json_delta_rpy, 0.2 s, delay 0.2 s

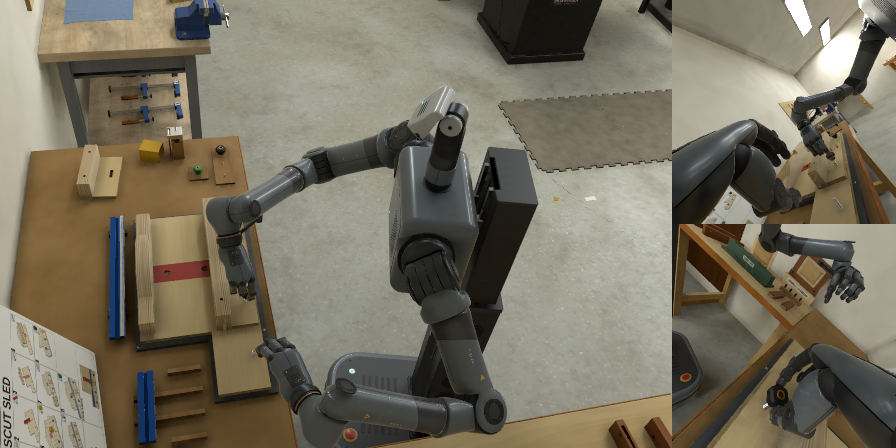R 484 71 84, -1 4 -100, -40 91 4, 14, tips 16 25 123, 25 67 124, 6 45 63, -14 43 56. L 369 342 207, 37 -55 -75, -43 61 -67, 42, tips 16 -18 124, 26 -76 125, 6 -76 125, -15 -75 121. Base. Camera 314 1115 1454, -3 -69 -72, -100 -4 8

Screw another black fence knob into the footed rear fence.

{"right": {"position": {"x": 0.3, "y": 0.5, "z": -0.1}, "grip": 0.00}, "left": {"grip": 0.44}}
